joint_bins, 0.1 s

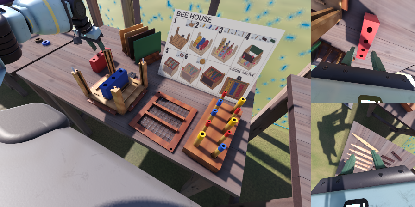R joints 145 66 -89 106 -72 111 -86, 440 -369 297, -1 0 -100, 77 63 -1, 48. L joints 127 56 -112 46 105 -65 -6, 632 612 98, 30 4 -95, -11 99 1, 48. Torso joints 382. Base. Head 29 52. Camera 189 36 478, 55 30 -78, 48 -88 0

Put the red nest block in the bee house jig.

128 128 128 128 128 128 128 112 125 126 129 124 129 128 126 110 128 128 128 128 128 128
